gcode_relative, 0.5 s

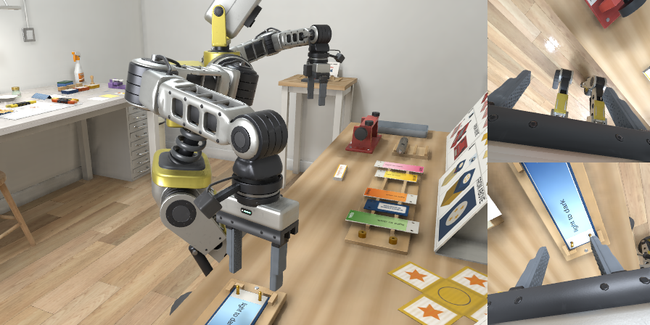R 8 -699 77, -1 -1 -100, -69 72 0, 63. L 375 150 167, 0 0 -100, 0 -100 0, 110. Base. Camera -98 -1232 435, 15 93 -33, 99 -16 1

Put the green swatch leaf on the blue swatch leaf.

T1 G91 G1 X98.9 Y67.2 Z5.2 A0.0 B0.1 C-22.8 S63.3
